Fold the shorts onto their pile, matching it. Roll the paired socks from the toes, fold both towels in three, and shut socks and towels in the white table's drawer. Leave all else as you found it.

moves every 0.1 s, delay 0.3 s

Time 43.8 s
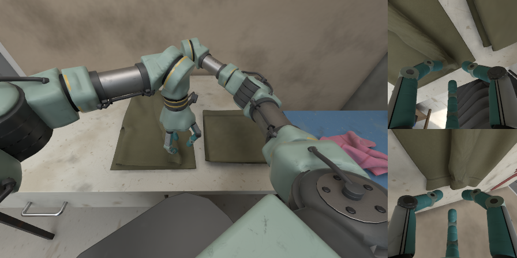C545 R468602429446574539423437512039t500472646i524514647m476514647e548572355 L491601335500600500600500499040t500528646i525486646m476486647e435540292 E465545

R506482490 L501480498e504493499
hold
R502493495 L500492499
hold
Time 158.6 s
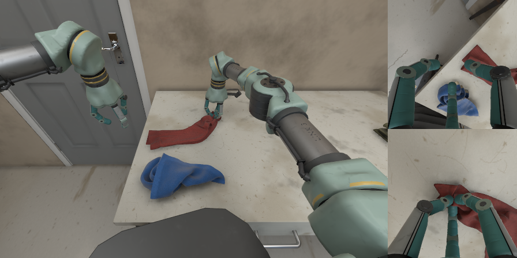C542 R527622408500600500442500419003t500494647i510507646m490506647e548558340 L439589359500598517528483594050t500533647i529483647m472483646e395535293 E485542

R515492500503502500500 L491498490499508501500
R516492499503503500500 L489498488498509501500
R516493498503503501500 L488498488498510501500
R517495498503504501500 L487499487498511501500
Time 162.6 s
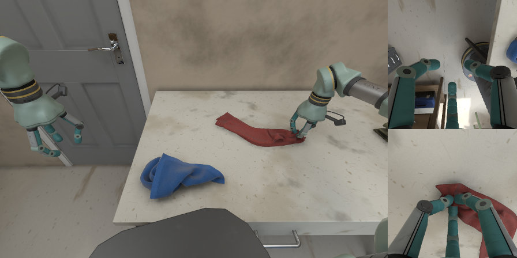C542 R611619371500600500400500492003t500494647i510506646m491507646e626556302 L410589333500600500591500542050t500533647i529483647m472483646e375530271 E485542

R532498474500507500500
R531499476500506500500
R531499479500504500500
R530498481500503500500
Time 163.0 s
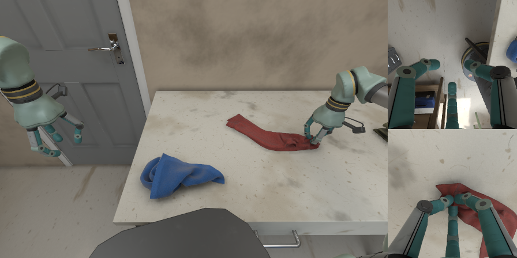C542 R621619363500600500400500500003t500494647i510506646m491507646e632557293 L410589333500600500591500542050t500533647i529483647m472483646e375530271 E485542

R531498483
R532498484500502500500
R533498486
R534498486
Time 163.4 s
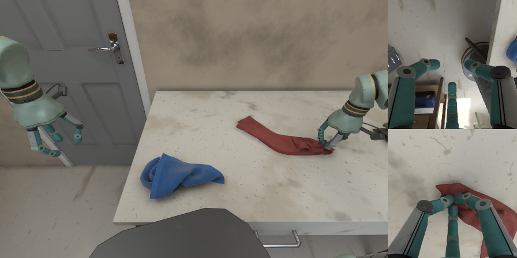C542 R631619357500600500400500504003t500494647i510506646m491507646e635557286 L409589333500600500591500542050t500533647i529483647m472483646e375530271 E485542

R534498487500501499500
R534498487
R533498487
R531498488
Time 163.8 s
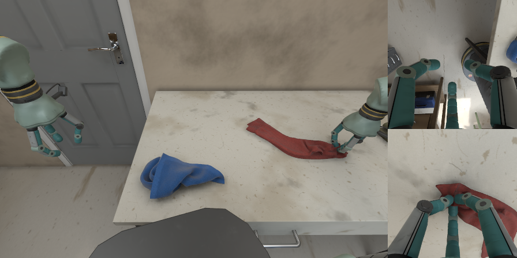C542 R641619353499600500400499505003t500494647i510506646m491507646e637557282 L409589333500600500591500542050t500533647i529483647m472483646e375531271 E485542

R529499489
R526499491
R523498493
R518498494
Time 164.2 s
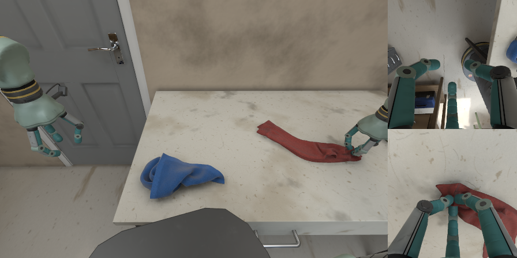C542 R651619350500600500400500506003t500494647i510506646m491507646e638558280 L409589333500600500591500542050t500533647i529483647m472483646e375531271 E485542

R514498496
R508498497
R504498498
hold
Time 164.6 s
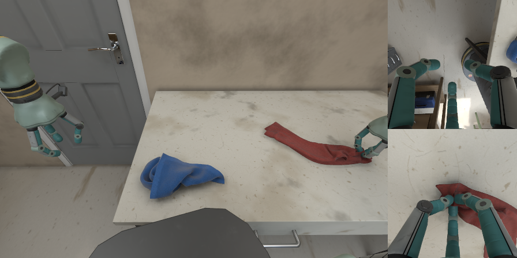C542 R657619348500600500400500506003t500494647i510506646m491507646e638558280 L409589333500600500591500542050t500533647i529483647m472483646e375531271 E485542

hold
hold
hold
hold
R498497500
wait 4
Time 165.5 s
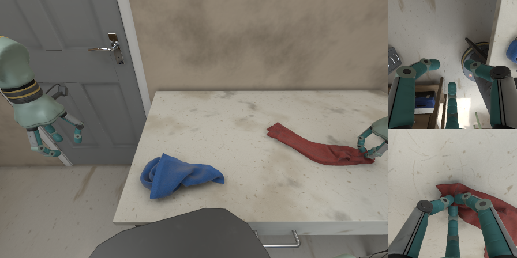C542 R659619348500600500400500506003t500494647i510506646m491507646e638558280 L409589333500600500591500542050t500533647i529483647m472483646e375531271 E485542

R498498500
R496498501 B499498499
R493498503500499500500 B498497498
R490499505 B497495496
R486499507 B496493495
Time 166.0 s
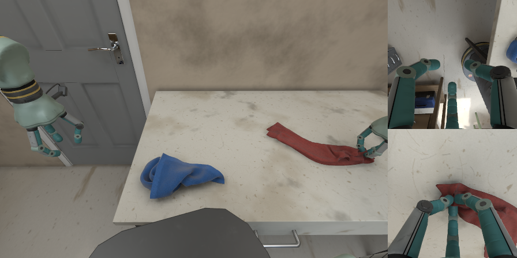C542 R659619348500600500400500506003t500494647i510506646m491507646e638558280 L409589333500600500591500542050t500533647i529483647m472483646e375531271 E485542

R482498510500498501500 B494491494
R478499512 B493490494
R475498514500498500500 B493489493
R472498515501498500500 B493488492
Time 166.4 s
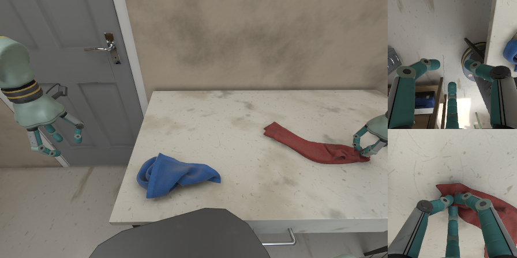C542 R655619350500600500400500505003t500494647i510506646m491507646e637558282 L410589333500600500591500542050t500533647i529483647m472483646e375530271 E485542

R470498517500498500500 B492487491
R468498517500497500500 B491486491
R467498517500497500500 B491486491
R466498517 B491486491
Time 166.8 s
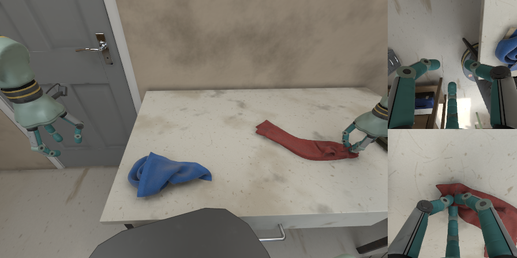C542 R647619355500600500400500502003t500494647i510506646m491507646e636557285 L410589333500600500591500542050t500533647i529483647m472483646e375530271 E485542

R465498518500497500500e490498520 B491486490
R465498518e489496521 Le501501502 B491486490
R467498517500497500500 B491487491
R469498515 B492487492
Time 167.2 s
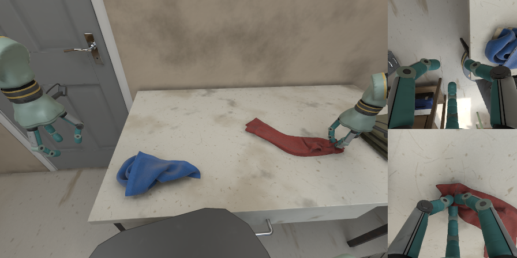C542 R637619361500600500400500500003t500494647i510506646m491507646e633557291 L409589333500600500591500542050t500533647i529483647m472483646e375530271 E485542

R470498514501498500500 B493488493
R473498512501498500500 B494490493
R476499511 B494491494
R479497509500498500500 B495492495
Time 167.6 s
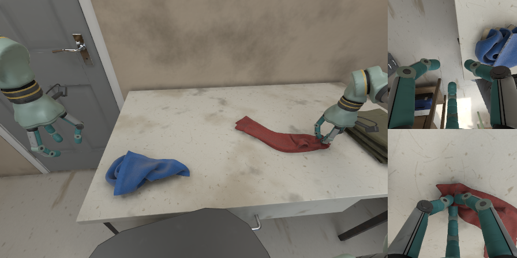C542 R627619367500600500400500497003t500494647i510506646m491507646e630556296 L409589333500600500591500542050t500533647i529483647m472483646e375531271 E485542

R483498507 B496494496
R488498505 B498496497
R491498503
R495498500
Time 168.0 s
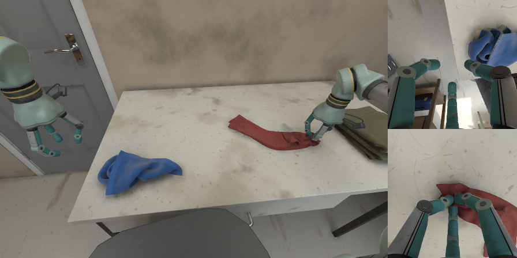C542 R621619370500600500400500495003t500494647i510506646m491507646e628556300 L409589333500600500591500542050t500533647i529483647m472483646e374531271 E485542

R498498497 B499499499
R498498496
R497498496 B500497498
R493498498 B500496498
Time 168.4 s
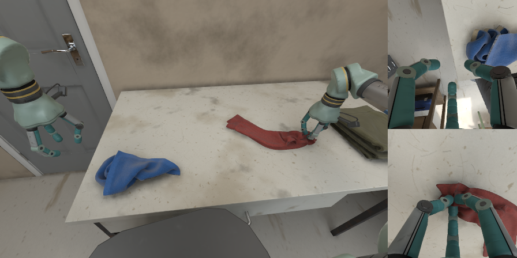C542 R619619371500600500400500494003t500494647i510506646m491507646e628556300 L409589333500600500591500542050t500533647i529483647m472483646e375531271 E485542

R490499501 B500495497
R488499501500499500500 B500494497
R486498500 B500493496
R485498500 B500492496
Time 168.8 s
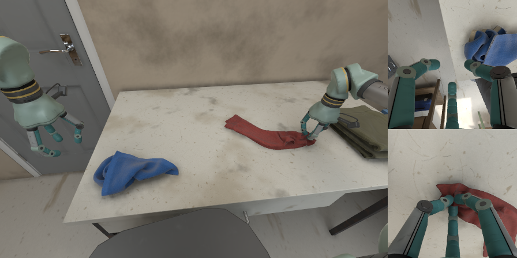C542 R618619370500600500400500494003t500494647i510506646m491507646e628556300 L410589333500600500591500542050t500533647i529483647m472483646e375531271 E485542

R483498501500499500500 B500491495
R481498501500499500500 B500490495
R479499502500498500500 B500490494
R477499501 B500489494
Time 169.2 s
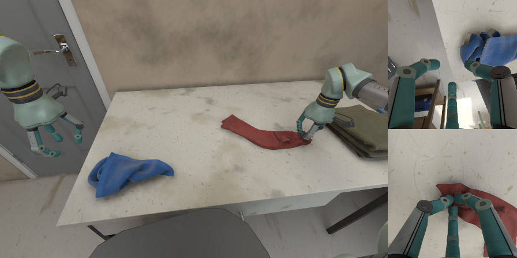C542 R613619371500600500400500494003t500494647i510506646m491507646e627556301 L410589333500600500591500542050t500533647i529483647m472483646e375531271 E485542

R475498501500498500500 B500488493
R474498501 B500487493
R473498501500498500500 B500486492
R471498502500498500500 B500486492
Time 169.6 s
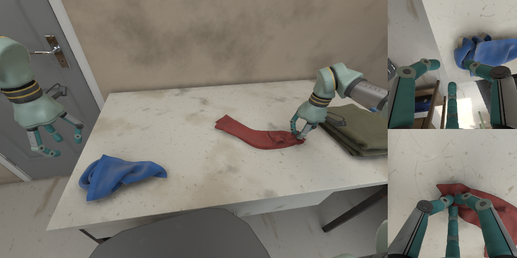C542 R606619372500600500400500492003t500494647i510506646m491507646e626556304 L410589333500600500591500542050t500533647i529483647m472483646e375531271 E485542

R470498502500498501500 B499485491
R469498501500498501500 B499485491
R467498501500497501500 B500484491
R466499501500497500500 B500484491
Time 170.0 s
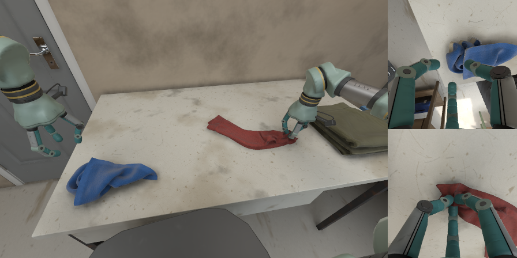C542 R598619373500600500401500490003t500494647i510506646m491507646e623556306 L410589333500600500591500542050t500533647i529483647m472483646e375531271 E485542

R465499501500497500500e485498516 B500483491
R464499500e484497517 B500482490
R464498500500498500500 B500482490
R464498500500497500500 B499482490
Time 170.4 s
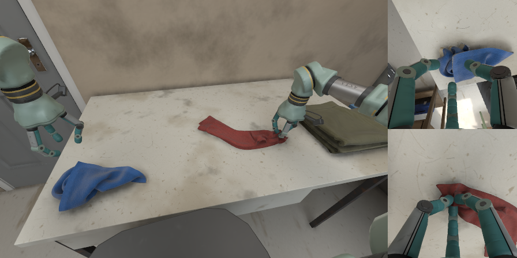C542 R588619374500600500401500487003t500494647i510506646m491507646e620557310 L410589333500600500591500542050t500533647i529483647m472483646e375531271 E485542

R464498500 B499482490
R463498499501497500500 B500482489
R463498499500497500500 B500482489
R462499500500497500500 B500482490
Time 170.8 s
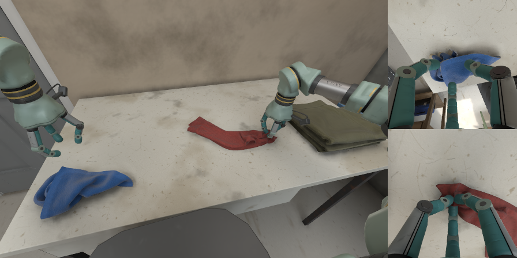C542 R578619374500600500401500484003t500494647i510506646m491507646e615556314 L410589333500600500591500542050t500533647i529483647m472483646e374531270 E485542

R462498499500497500500 B500482490
R462498498 B500482490
R462498498500497500500 B499482490
R463499498 B499482490
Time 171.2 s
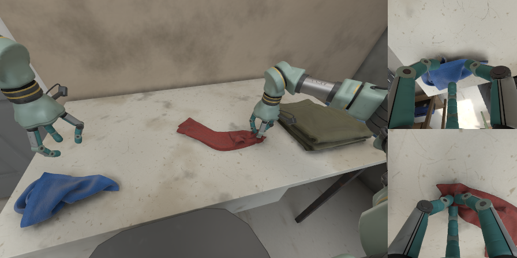C542 R567619374500600500402500481003t500494647i510506646m491507646e610556318 L410589333500600500591500542050t500533647i529483647m472483646e374531270 E485542

R464499497500497500500 B500482490
R465499497 B500483490
R465499498500497500500 B500483490
R466498497 B500484491
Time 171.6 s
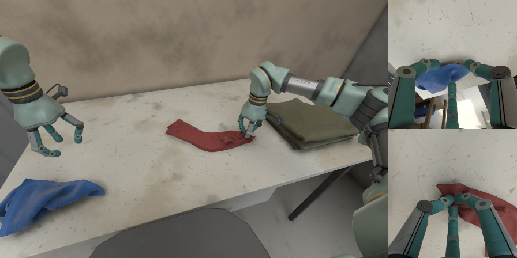C542 R554619374500600500402500478003t500494647i510506646m491507646e604556324 L410589333500600500591500542050t500533647i529483647m472483646e375531271 E485542

R467498497500497501500 B500484491
R468498497 B499485491
R469498497500498500500 B499485492
R470498496501498500500 B500486492
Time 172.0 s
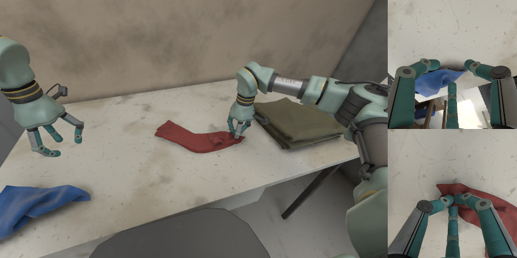C542 R543619374500600500403500476003t500494647i510506646m491507646e598557328 L410589333500600500591500542050t500533647i529483647m472483646e375531271 E485542

R472499497501498500500 B500486492
R474499497500498500500 B500487493
R475499497500498500500 B500488494
R477498496500498500500 B500489494
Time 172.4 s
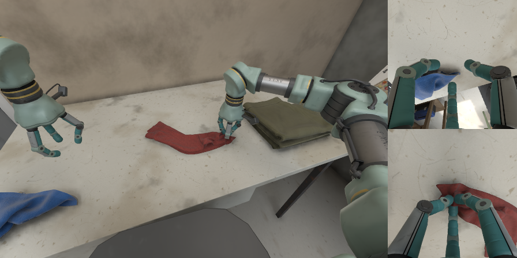C542 R534619373500600500404500474003t500494647i510506646m491507646e591557332 L410589333500600500591500542050t500533647i529483647m472483646e375531271 E485542

R478498496 B500490494
R480499497 B500490494
R481499497500499500500 B500491495
R484499497500499500500 B500492496
